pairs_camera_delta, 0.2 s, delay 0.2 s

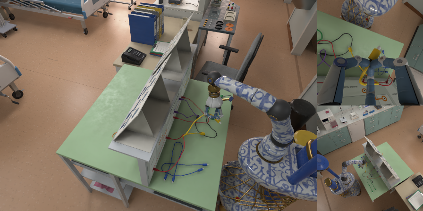R 325 72 1144, 16 85 51, -53 51 -68, 3, tips 0 -10 133, 8 5 129, -8 6 134. Base. Camera 1185, 0 -66 -75

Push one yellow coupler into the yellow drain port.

position x=+3 y=-17 z=-14 rotation rx=-0.2 ry=+7.8 rz=+8.8 grip=-3 thumb thumb_x=+0 thumb_y=+5 thumb_z=-3 index index_x=+2 index_y=+0 index_z=+1 middle middle_x=+6 middle_y=-5 middle_z=-5 | base forward=+0 left=+0 turn_left=+0.0
